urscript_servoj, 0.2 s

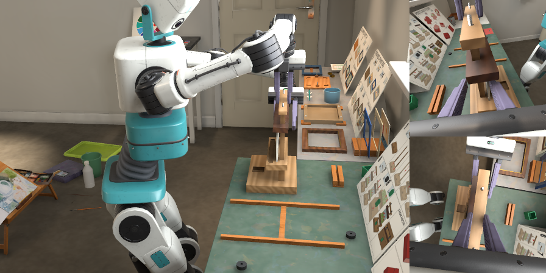R joints 114 23 -97 93 -67 79 -6, 461 -17 292, 6 21 -98, 96 -27 0, 25. L joints 70 39 -77 73 135 -73 95, 489 57 167, -24 -83 -50, -96 27 0, 50. Torso joints 345. Base. Camera 62 -1485 796, 8 92 -38, 99 -11 -4
servoj([1.9876, 0.4017, -1.6849, 1.6178, -1.1674, 1.3855, -0.0975]) # right
rq_move(206) # right
servoj([1.2180, 0.6780, -1.3479, 1.2799, 2.3584, -1.2662, 1.6530]) # left
rq_move(155) # left
set_torso([0.345])
set_base([0.000, 0.000, 0.0000])

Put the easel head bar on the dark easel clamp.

servoj([1.9806, 0.4052, -1.6884, 1.6251, -1.1747, 1.3753, -0.0954]) # right
rq_move(164) # right
servoj([1.2183, 0.6771, -1.3479, 1.2781, 2.3585, -1.2668, 1.6528]) # left
set_base([0.000, 0.000, -0.0001])
